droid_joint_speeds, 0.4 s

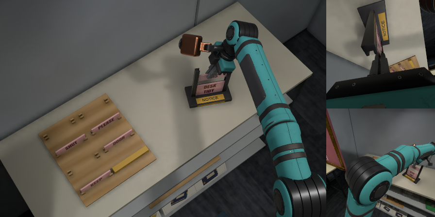R joints 36 14 84 21 83 -95, 711 -365 960, 20 30 -93, -83 55 0, 4. Camera 281 356 2244, 31 -35 -89, -71 -70 2

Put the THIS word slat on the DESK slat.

[0.00, 0.01, 0.07, 0.01, -0.08, -0.01, 0.73]
